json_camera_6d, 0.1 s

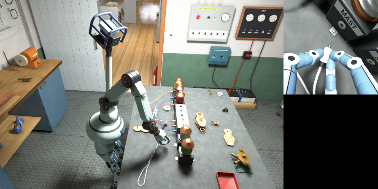R 193 368 1466, 56 61 56, 27 50 -82, 7, tips 0 -23 146, 7 1 148, -3 2 146. Base. Camera 1196, 1 -82 -57
{"arm": {"position": [0.193, 0.368, 1.466], "rotation": [0.781, -0.614, -0.120, 0.268, 0.501, -0.823], "gripper": 0.007, "thumb": [0.000, -0.023, 0.146], "index": [0.007, 0.001, 0.148], "middle": [-0.003, 0.002, 0.146]}, "base": [0.000, 0.000, 0.000]}

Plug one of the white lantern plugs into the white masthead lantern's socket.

{"arm": {"position": [0.203, 0.366, 1.471], "rotation": [0.815, -0.519, -0.257, 0.062, 0.519, -0.853], "gripper": 0.014, "thumb": [0.000, -0.009, 0.140], "index": [-0.016, -0.009, 0.132], "middle": [0.015, -0.009, 0.132]}, "base": [0.000, 0.000, 0.000]}
